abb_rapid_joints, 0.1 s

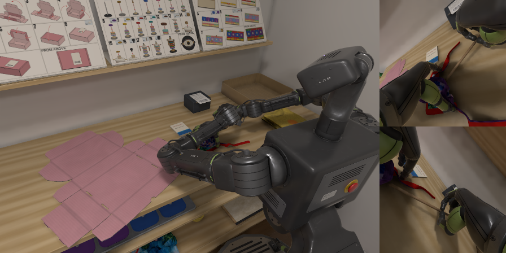R joints 89 31 -108 99 20 -42 73, 595 -32 783, 43 7 -90, 75 53 40, 0, tips 19 37 106, 22 52 108, 7 45 63, -10 42 56, -22 42 51. L joints 63 25 -71 110 28 -108 89, 491 85 764, 3 1 -100, -93 -38 -3, 96, tips 15 8 123, 21 -106 124, 4 -133 118, -15 -128 112, -33 -115 95. Torso joints 264. Base. Camera -291 546 1466, 75 -34 -57, -40 -91 2
T_ROB_R: MoveAbsJ [89.1,31.0,-107.6,99.4,19.7,-41.8,73.1], vmax, fine, tool0;
T_ROB_R: g_MoveTo 0.0;
T_ROB_R: Set_thumb [18.6,36.8,106.4];
T_ROB_R: Set_index [21.7,51.8,108.0];
T_ROB_R: Set_middle [6.5,44.6,62.7];
T_ROB_R: Set_ring [-10.0,42.4,56.0];
T_ROB_R: Set_little [-21.9,41.5,50.8];
T_ROB_L: MoveAbsJ [62.6,24.6,-70.9,110.1,28.0,-107.6,89.4], vmax, fine, tool0;
T_ROB_L: g_MoveTo 96.0;
T_ROB_L: Set_thumb [15.4,8.2,123.0];
T_ROB_L: Set_index [21.1,-106.4,123.7];
T_ROB_L: Set_middle [3.7,-132.7,118.0];
T_ROB_L: Set_ring [-14.8,-128.4,111.8];
T_ROB_L: Set_little [-33.4,-114.8,94.7];
Set_torso [264.3];
Set_base [0.0,0.0,0.0];

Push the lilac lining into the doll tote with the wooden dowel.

T_ROB_R: MoveAbsJ [86.1,32.6,-105.4,100.4,13.3,-41.4,75.5], vmax, fine, tool0;
T_ROB_R: Set_thumb [20.3,45.0,102.3];
T_ROB_R: Set_index [21.0,44.7,103.6];
T_ROB_R: Set_middle [6.6,44.7,62.6];
T_ROB_R: Set_ring [-10.1,42.7,56.0];
T_ROB_R: Set_little [-21.5,41.5,50.7];
T_ROB_L: MoveAbsJ [62.3,24.7,-70.6,109.7,28.6,-107.2,89.1], vmax, fine, tool0;
T_ROB_L: g_MoveTo 95.6;
T_ROB_L: Set_thumb [15.5,7.5,123.1];
T_ROB_L: Set_index [21.1,-106.9,124.1];
T_ROB_L: Set_middle [3.8,-132.0,118.1];
T_ROB_L: Set_ring [-14.9,-128.0,111.7];
T_ROB_L: Set_little [-34.1,-116.7,92.7];
